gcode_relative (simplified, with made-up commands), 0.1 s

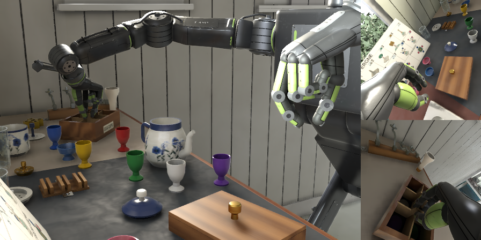R 454 -573 71, -9 -8 -99, -81 -57 12, 2, tips 15 38 124, 25 54 125, 1 55 125, -10 43 56, -22 41 51. L 523 276 232, 0 0 -100, -76 65 0, 13, tips 15 -33 125, 24 -60 125, 6 -61 126, -10 -40 66, -21 -39 60. Base. Camera 982 597 363, -59 -77 -25, -79 61 -1

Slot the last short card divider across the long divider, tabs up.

T1 G91 G1 X0.1 Y-0.3 Z6.6 A0.0 B0.0 C0.0 S5.5
T1 M100 (index) -0.5 1.8 0.0
T1 M100 (ring) 0.5 0.3 0.9
T2 G91 G1 X0.0 Y0.0 Z0.0 A0.0 B0.0 C0.0 S13.0
